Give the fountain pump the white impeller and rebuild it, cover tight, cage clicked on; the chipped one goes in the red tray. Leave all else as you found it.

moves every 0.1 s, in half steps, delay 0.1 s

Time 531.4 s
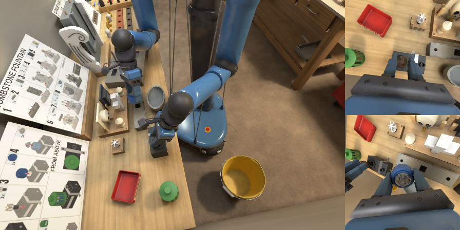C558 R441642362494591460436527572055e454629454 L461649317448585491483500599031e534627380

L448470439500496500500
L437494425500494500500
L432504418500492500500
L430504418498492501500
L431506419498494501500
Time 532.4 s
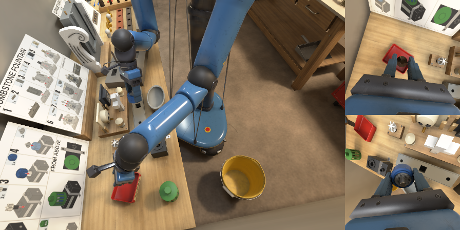C558 R441642362494591460436527572055e454629454 L430653280449585487474499597031e510609350

L502522499
hold
L501500502
hold
L500502500
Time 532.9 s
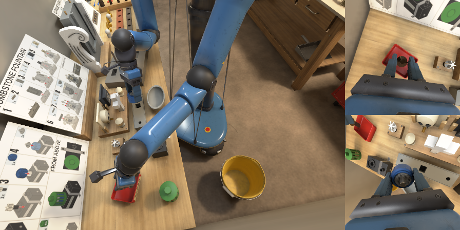C558 R441642362494591460436527572055e454629454 L430657280449585485473500596031e510609351

L500514500
L500526500
L500534500
L500536500
L501530502
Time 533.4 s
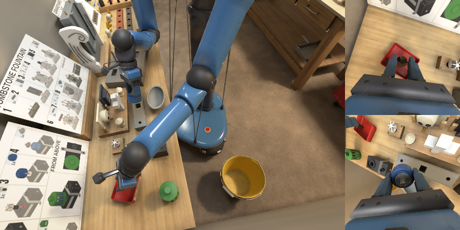C558 R441642362494591460436527572055e454629454 L430663280449585486473500596031e510609350

L501520502500500500516
L500510500
hold
hold
hold
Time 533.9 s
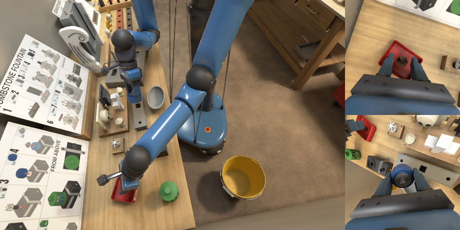C558 R441642362494591460436527572055e454629454 L430667279449585486473500596047e509608350

hold
L504486502
L508468504
L512448509500502500500
L511436519500508500500
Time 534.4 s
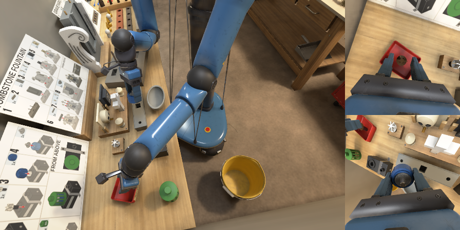C558 R441642362494591460436527572055e454629454 L432660280449585486473500596047e511610352

L499448543502518499500
L483466565500528497500
L473486577500532497500
L468496581500534497500
L468498581500534497500
